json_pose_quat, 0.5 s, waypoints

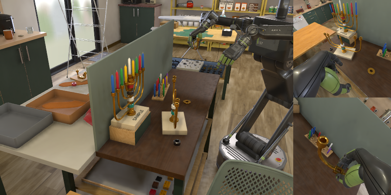R 453 -285 1090, 4 8 -100, 88 -48 0, 15, tips 15 31 124, 25 61 125, 6 61 125, -10 43 56, -22 42 51. L 566 98 1094, 10 -36 -93, -97 -26 0, 37, tips 15 -11 124, 15 -82 125, 6 -44 74, -10 -40 66, -22 -39 60. Base. Camera 1528 1045 1542, -42 -79 -45, -88 47 0
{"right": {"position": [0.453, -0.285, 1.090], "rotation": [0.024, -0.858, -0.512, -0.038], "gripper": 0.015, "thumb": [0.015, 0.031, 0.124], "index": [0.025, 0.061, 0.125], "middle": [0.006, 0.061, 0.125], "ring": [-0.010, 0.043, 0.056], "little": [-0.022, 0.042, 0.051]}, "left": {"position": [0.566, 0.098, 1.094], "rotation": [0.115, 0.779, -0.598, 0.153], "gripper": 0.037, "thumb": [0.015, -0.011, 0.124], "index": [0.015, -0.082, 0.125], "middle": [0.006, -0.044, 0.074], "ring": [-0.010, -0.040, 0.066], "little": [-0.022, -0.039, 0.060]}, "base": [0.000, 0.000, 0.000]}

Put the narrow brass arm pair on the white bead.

{"right": {"position": [0.453, -0.283, 1.091], "gripper": 0.000, "thumb": [0.020, 0.064, 0.110], "index": [0.021, 0.045, 0.119], "middle": [0.005, 0.044, 0.117], "ring": [-0.011, 0.043, 0.056], "little": [-0.021, 0.041, 0.052]}, "left": {"position": [0.567, 0.100, 1.094], "rotation": [0.115, 0.779, -0.597, 0.154], "index": [0.015, -0.083, 0.125], "ring": [-0.010, -0.040, 0.065], "little": [-0.021, -0.039, 0.060]}, "base": [0.124, 0.085, 0.001]}
